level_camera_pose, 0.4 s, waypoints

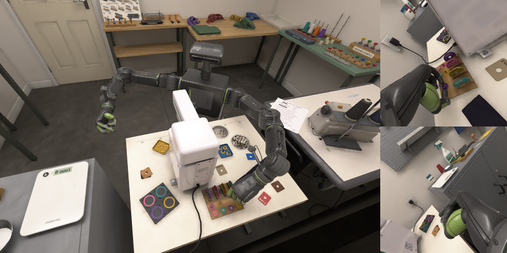R -331 610 528, 76 17 -63, -64 0 -77, 0, tips 21 44 80, 17 48 125, 6 44 74, -10 40 66, -22 39 60. L 226 707 274, 4 100 -3, 92 -2 40, 6, tips 18 -32 106, 18 -61 108, 6 -44 69, -10 -41 61, -21 -40 55. Base. Camera 1515, 3 73 68, 100 -4 0
R417652382576517437436500423000t500500500i500500500m500500500r500500500l500500500 L556677318504600497592498540006t500500500i500500500m500500500r500500500l500500500 B500500500

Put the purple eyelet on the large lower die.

Rm500500501 L548664328489599505587507548003t500499500i501502499l501500501
